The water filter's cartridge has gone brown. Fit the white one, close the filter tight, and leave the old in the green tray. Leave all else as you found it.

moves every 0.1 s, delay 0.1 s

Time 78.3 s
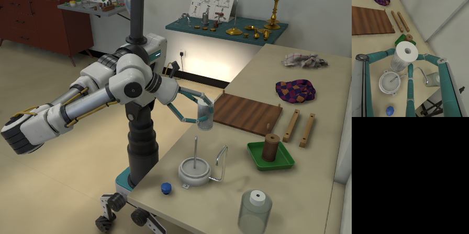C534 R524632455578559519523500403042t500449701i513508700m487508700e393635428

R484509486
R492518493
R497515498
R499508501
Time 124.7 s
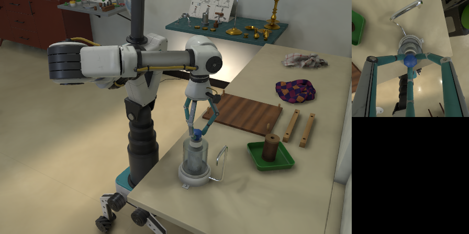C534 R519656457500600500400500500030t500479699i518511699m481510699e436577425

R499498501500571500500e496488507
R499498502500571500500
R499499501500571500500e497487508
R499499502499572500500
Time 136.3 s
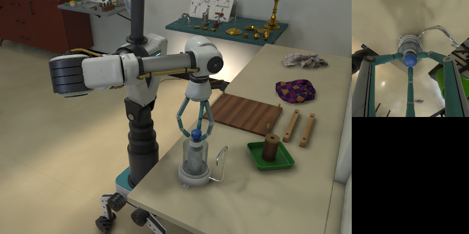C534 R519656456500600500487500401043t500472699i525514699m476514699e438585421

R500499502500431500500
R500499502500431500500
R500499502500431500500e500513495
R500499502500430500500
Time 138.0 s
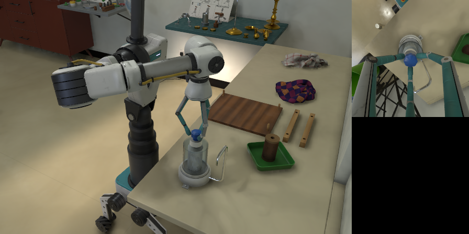C534 R519656456500600500599500483033t500478700i521512700m480511700e439590419

Rt500514495i481489493m519489493
Rt500529488i463479482m537479482
Rt500540482i451472472m549472472
hold
R500498501500511500500t500537483e499504499
R501498501500532500500t500537484m548473472
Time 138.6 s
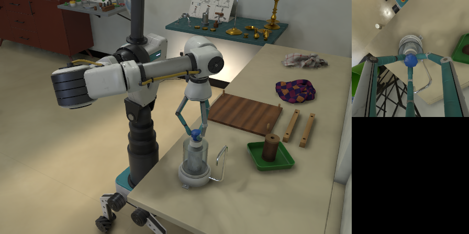C534 R519656456500600500598500482029t500481698i519511699m482510699e439590419

R501498501500551500500
R501498502500562500500e496495502
R501498502500565500500
R501498501500566500500i450474472m546471473
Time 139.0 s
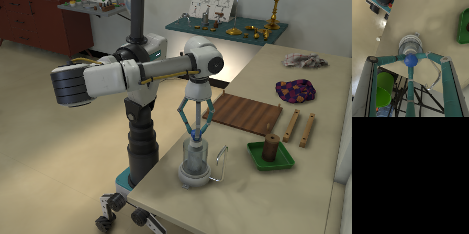C534 R518656457500600500574500433029t500481698i520510699m483511699e438588420

R501498501500566500500e496494503
R501498501499566500500
R501498501499566500500e497495502
R501498500499566500500
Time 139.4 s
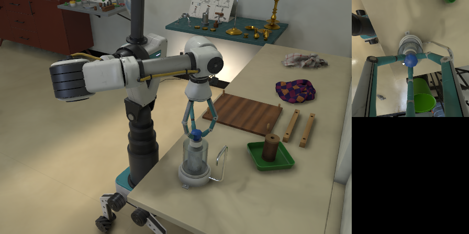C534 R519656457500600500508500400029t500480698i519510699m483511699e438585421

R500498500500567500500
R500498500500567500500t500537484i450475472e494493503
R500498500500567500500
R500498500499566500500
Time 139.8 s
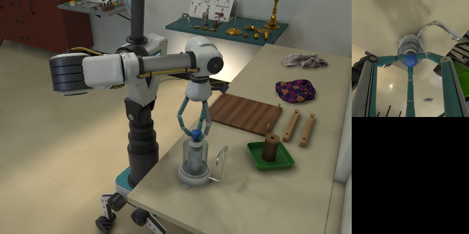C534 R519656457500600500445500417029t500480698i519510699m482510699e437583422

R499498500499566500500e495492504
R499498500499566500500
R499498500500566500500
R499498500500566500500e495491505
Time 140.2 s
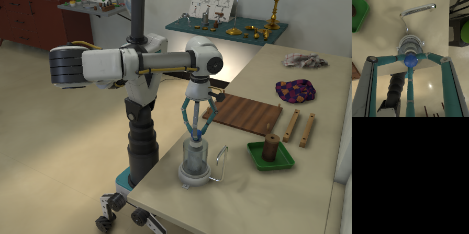C534 R519656457500600500401500487028t500480698i519511699m482510699e437578424

R498498501499567500500i451474473m548473472
R498498501499567500500e496491505
R498498501499564500500
R498498501500559500500
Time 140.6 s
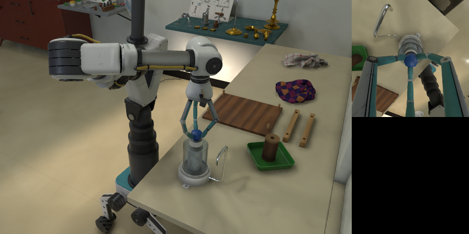C534 R519656457500600500420500559028t500481698i519511699m482510699e436574427

R498498501500552500500
R498498501500545500500e497493505
R498498502499538500500
R498498502499532500500
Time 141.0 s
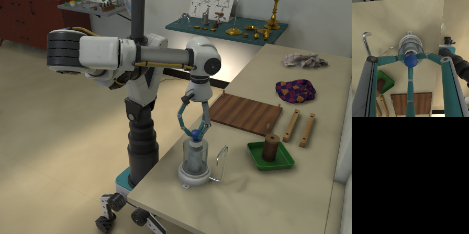C534 R519656456500600500466500594028t500481698i519511699m482511699e435571429

R498498502500528500500
R498498502500525500500
R498498502500522500500t500536485i450475472
R498498502500520500500
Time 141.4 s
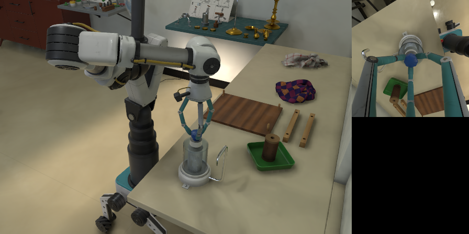C534 R519656456500600500498500600028t500481698i520510699m483511699e435568430

R498498502500518501500e500499501
R498498502500518501500i449477473m547471472
R498498503499518501500
R498498503499518500500m546469472
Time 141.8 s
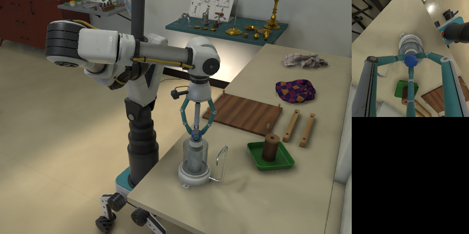C534 R519656456500600500516500599028t500481698i520509699m484512699e435567431

R498498503499518500500i448479472m545469472
R498498503500518500500
R498498503500518500500
R498498503500518500500i447480472m544468472e498499501
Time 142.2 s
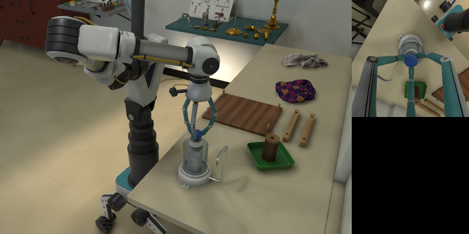C534 R519656456500600500535500594028t500481698i521509699m484513698e435565433

R498498503500518500500
R498498503500516500500i446482472m543467473
R498498503500515500500
R498498503500514500500i444484472m542465473
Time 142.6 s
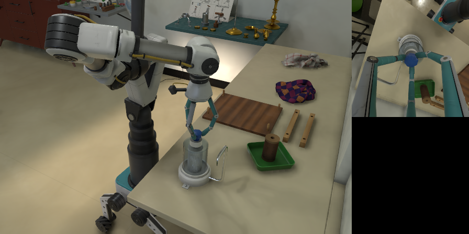C534 R519656456500600500553500585029t500481698i522508699m485514698e435564434

R498498503500514501500
R498498503500514501500t501535485i443485472m541464473
R499498504500514500500
R499498504500514500500i442486472m540462473
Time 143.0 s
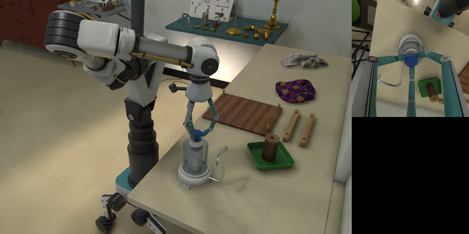C534 R519656456500600500565500576029t500481698i522508699m486514698e435562435

R498498504500512500500
Rt501535485i442488471m539461472
hold
Rt501535485i441489471m539460472
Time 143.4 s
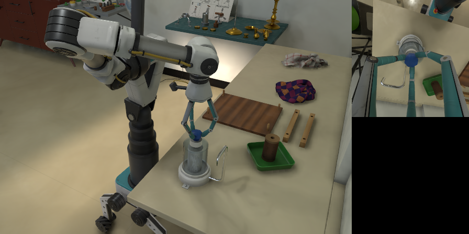C534 R519656456500600500572500569029t500481698i522507699m486514698e435561436

hold
Rt501534486i440490471m538458472
Rt501526490i452487478m535472480
R499498503500501500500t500509498i484496496m511488496
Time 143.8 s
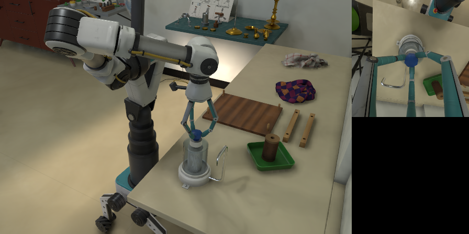C534 R519656456500600500572500569029t500481698i521508699m485514698e435561436

R499498503500499500500t500499500i501500500m500501500
R499498503500497500500t500499500i501501500m499500500
R499498503500496500500t500499500i501502500m499500500e499506495
R500498503500496500500t500499500i501502500m499500500e499506495
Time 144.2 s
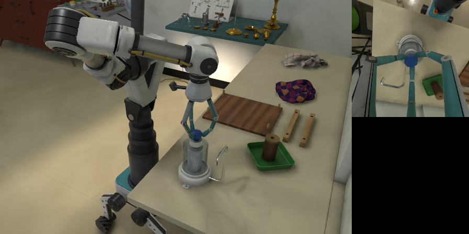C534 R519656456500600500570500571034t500478698i523508699m483516699e435561436

R500498502500496500500t500495500i504504500m494502500e499506496
R499494502t500486500i508507500m486505500e497503498
R499487502499498500500t500480500i512510500m482506500e495501500
R499476501t500480501i514511500m483506500
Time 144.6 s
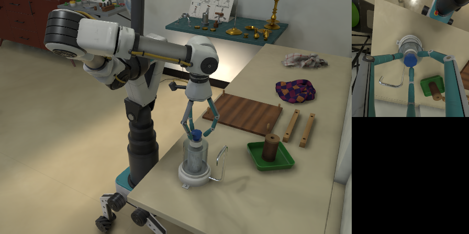C534 R519655457500600500567500574058t500464698i531516699m470520699e435562435

R499467502500499498500t500485501i514510500m486506500
R498464502501498494500
R496467503502497490500i504503500
R493474503502496485500m498501500
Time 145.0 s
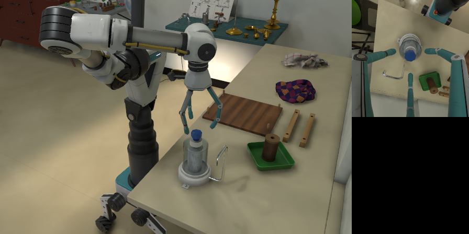C534 R519645457504600501566497575088t500449699i544525699m457525699e431561436

R492480503503496482500
R491484503503495479500
R491485503503495479500
R491485503503494478500
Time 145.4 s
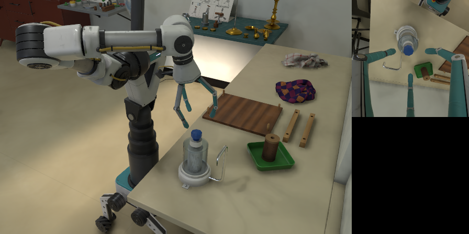C534 R517638458528596505558479578089t500449699i544525699m456526699e411574432

R492485504503494478500
R493486504503494478500
R493486504503494479500
R493487504503495480500
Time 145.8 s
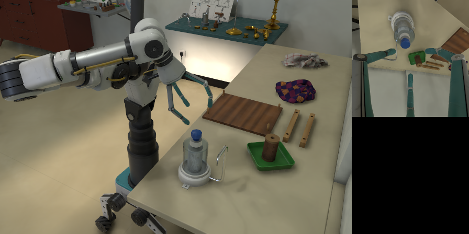C534 R516633459551585512545462581089t500449699i544525699m456526699e398597428

R494488504503495482500
R495491503502497486500
R497494502501498491500
R498496502501499495500
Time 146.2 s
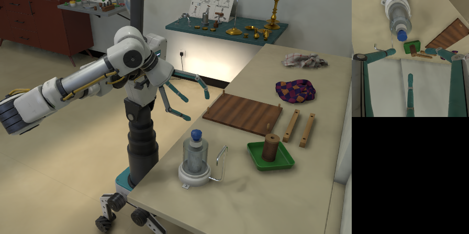C534 R515629459565574517534452581089t500449699i544525699m456526699e394618426

R500497502500499498500
R500498502
hold
hold
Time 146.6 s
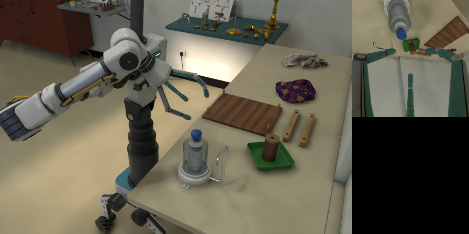C534 R515628459566573517532452581089t500449699i544525699m456526699e394620426

hold
hold
hold
hold
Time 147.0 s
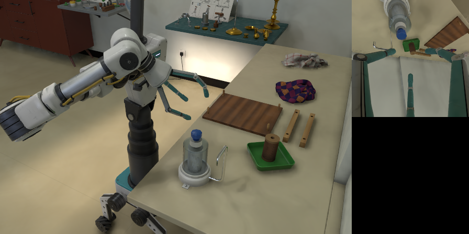C534 R515628459566573517532452581089t500449699i544525699m456526699e394620426

hold
hold
hold
hold
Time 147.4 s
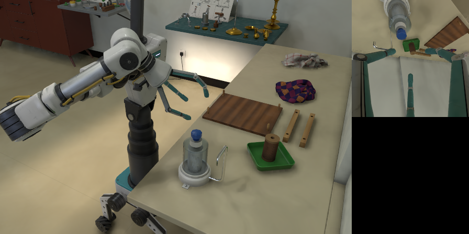C534 R515628459566573517532452581089t500449699i544525699m456526699e394620426

done
